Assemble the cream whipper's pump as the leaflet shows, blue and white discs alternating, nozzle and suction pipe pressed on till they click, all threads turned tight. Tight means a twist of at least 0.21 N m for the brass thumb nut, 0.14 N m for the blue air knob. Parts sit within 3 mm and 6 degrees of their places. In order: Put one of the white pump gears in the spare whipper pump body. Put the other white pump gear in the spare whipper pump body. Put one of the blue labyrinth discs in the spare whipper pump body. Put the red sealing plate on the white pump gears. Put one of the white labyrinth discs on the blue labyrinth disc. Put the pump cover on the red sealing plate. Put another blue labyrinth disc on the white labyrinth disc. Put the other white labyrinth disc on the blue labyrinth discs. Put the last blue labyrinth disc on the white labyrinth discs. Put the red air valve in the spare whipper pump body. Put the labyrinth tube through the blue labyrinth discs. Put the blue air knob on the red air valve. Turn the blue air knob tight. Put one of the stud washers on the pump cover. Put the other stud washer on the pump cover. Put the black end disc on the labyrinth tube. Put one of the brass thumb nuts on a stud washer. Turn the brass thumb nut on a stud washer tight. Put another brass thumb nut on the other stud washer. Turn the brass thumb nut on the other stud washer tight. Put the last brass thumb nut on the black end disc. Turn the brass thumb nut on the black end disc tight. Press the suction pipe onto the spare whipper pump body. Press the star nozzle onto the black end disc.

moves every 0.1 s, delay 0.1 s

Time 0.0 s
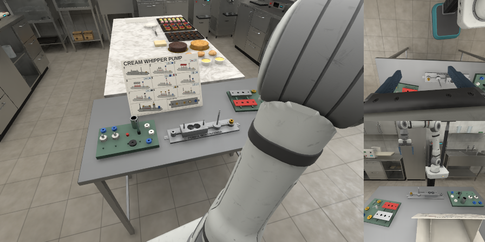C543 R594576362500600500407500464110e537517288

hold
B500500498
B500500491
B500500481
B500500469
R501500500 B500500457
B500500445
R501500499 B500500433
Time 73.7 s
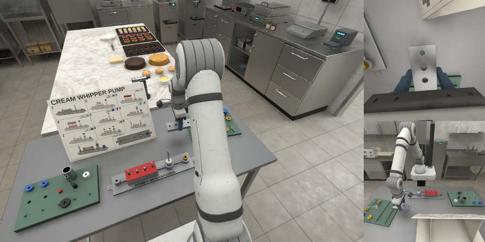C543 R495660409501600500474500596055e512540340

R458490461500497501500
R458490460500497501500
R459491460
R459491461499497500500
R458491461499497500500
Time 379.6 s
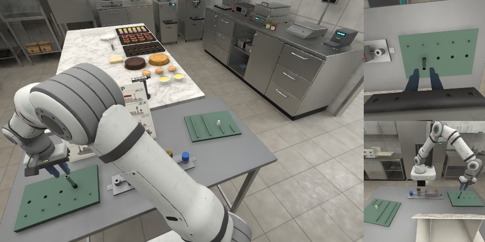C543 R394647335500600500407500463024e467539302

hold
R500508501
R500518501
R500528501
R500532501
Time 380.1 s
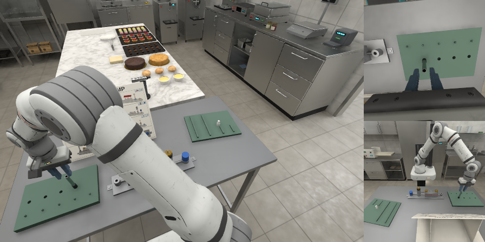C543 R394653335500600500407500463024e465542303

R500533500
R500530500
R500524500
R500517500
R500508500
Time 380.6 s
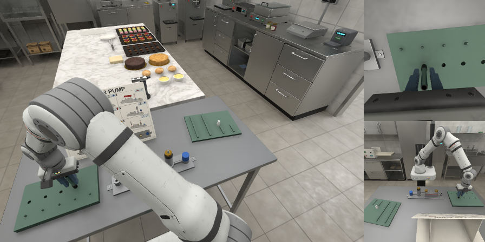C543 R394667335500600500407500463024e459548306

hold
hold
R501500500500500500476
hold
hold
hold
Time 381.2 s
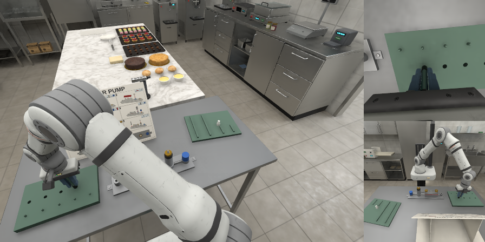C543 R395668335500600500407500463012e459548306

hold
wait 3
R500494500
R500488500
R500484500
R502484500
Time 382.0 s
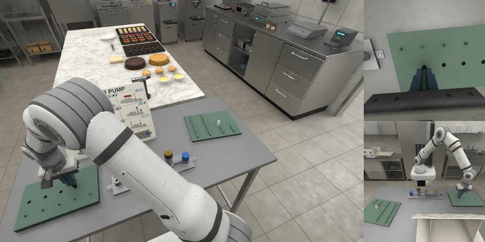C543 R394664335500600500407500463011e461546306

R513485501
R527485503
R541486505
R550490506
R554493506
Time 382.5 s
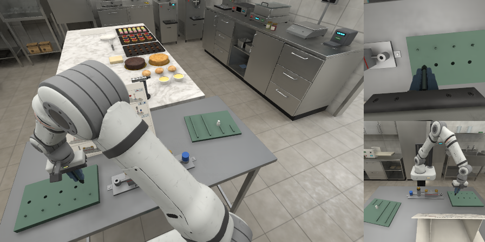C543 R410657337499600500407499463011e472536304

R554494506
R551496506
R546498506
R534502504
R521506502
